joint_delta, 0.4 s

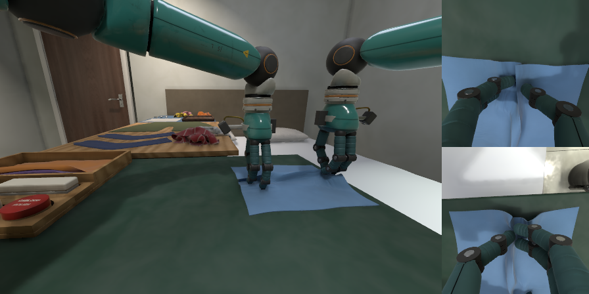R joints 91 64 -64 88 86 -88 -141, 561 -254 837, 0 0 -100, -100 -9 0, 0, tips 0 -8 145, 12 6 144, -12 6 145. L joints 113 18 -85 58 -85 80 69, 553 -77 820, 0 0 -100, 100 10 0, 19, tips 0 16 146, 12 -9 146, -12 -31 149. Torso joints 409. Base. Head 0 15. Camera 192 0 986, 97 0 -26, 0 -100 0

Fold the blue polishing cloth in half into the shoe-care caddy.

R501500500499500500499500t500502499i500500500m500499499 L500500496500493496504481t500500500i500503499m500518498 B500500500
